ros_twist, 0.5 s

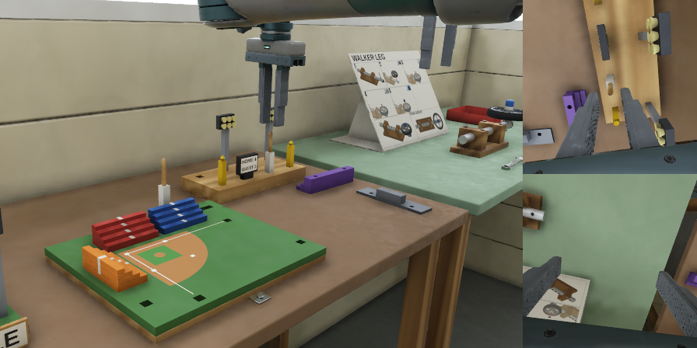R 472 -500 266, 0 0 -100, 0 100 0, 128. L 655 -79 150, 0 0 -100, 100 -10 0, 30. Base. Camera -19 803 367, 59 -75 -29, -78 -63 4

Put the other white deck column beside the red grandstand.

right_twist: {linear: {x: 0.000, y: 0.000, z: 0.000}, angular: {x: 0.00, y: 0.00, z: 0.00}}
right_gripper: {position: 0.128}
left_twist: {linear: {x: 0.001, y: -0.001, z: -0.056}, angular: {x: 0.00, y: 0.00, z: 0.00}}
left_gripper: {position: 0.030}
cmd_vel: {linear: {x: 0.000, y: 0.000}, angular: {z: 0.000}}
